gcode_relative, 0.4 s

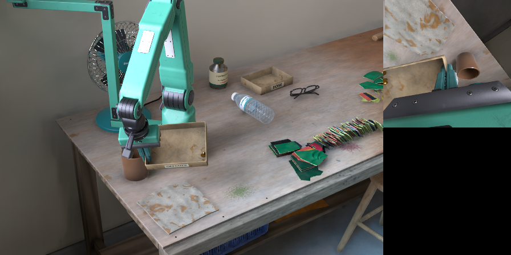R 247 -35 897, -37 5 -93, 16 -98 -12, 2. Camera 1542 406 1805, -84 -20 -51, -22 97 -1

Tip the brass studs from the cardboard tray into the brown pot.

G91 G1 X-36.1 Y-41.6 Z3.1 A7.8 B12.4 C-5.2 S0.1
